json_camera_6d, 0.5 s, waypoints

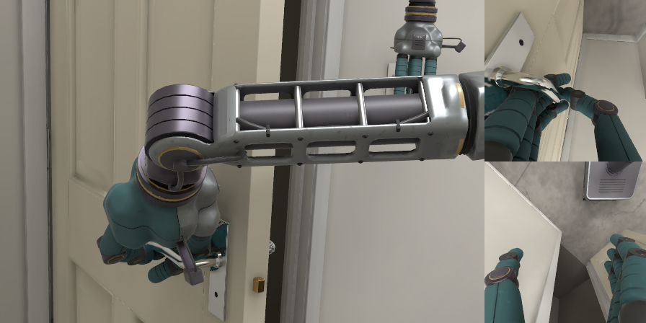R 465 -146 1777, -5 98 21, -24 19 -95, 202, tips 0 -119 232, 37 116 235, 0 116 235, -37 116 235. L -144 139 995, -23 50 83, -89 24 -39, 0, tips 0 7 228, 37 0 230, 0 -14 236, -37 -3 231. Camera 1356, 5 -98 -21
{"right": {"position": [0.465, -0.146, 1.777], "rotation": [0.971, 0.095, -0.220, -0.235, 0.192, -0.953], "gripper": 0.202, "thumb": [0.000, -0.119, 0.232], "index": [0.037, 0.116, 0.235], "middle": [0.000, 0.116, 0.235], "ring": [-0.037, 0.116, 0.235]}, "left": {"position": [-0.144, 0.139, 0.995], "rotation": [0.396, 0.830, -0.394, -0.890, 0.240, -0.388], "gripper": 0.000, "thumb": [0.000, 0.007, 0.228], "index": [0.037, 0.000, 0.230], "middle": [0.000, -0.014, 0.236], "ring": [-0.037, -0.003, 0.231]}}

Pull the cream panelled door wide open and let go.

{"right": {"position": [0.464, -0.145, 1.777], "rotation": [0.971, 0.096, -0.220, -0.235, 0.191, -0.953], "gripper": 0.202, "thumb": [0.000, -0.119, 0.232], "index": [0.037, 0.116, 0.235], "middle": [0.000, 0.116, 0.235], "ring": [-0.037, 0.116, 0.235]}, "left": {"position": [-0.156, 0.103, 0.976], "rotation": [0.397, 0.830, -0.391, -0.888, 0.240, -0.391], "gripper": 0.000, "thumb": [0.000, 0.012, 0.228], "index": [0.037, -0.006, 0.231], "middle": [0.000, -0.018, 0.235], "ring": [-0.037, -0.009, 0.231]}}
